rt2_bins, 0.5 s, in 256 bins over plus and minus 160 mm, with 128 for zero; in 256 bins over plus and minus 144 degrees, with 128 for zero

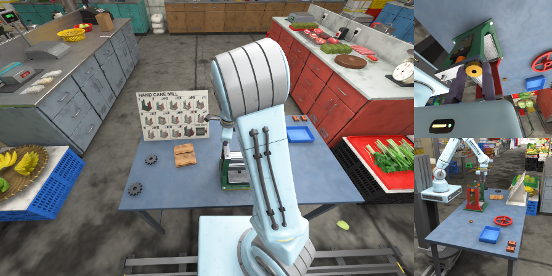R 479 96 247, 0 -1 -100, 98 -18 0, 30. Base. Head 0 49. Camera 18 184 779, 65 0 -76, 0 -100 0

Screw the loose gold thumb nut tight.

0 128 127 128 128 128 123 191 128 128 128 128 128
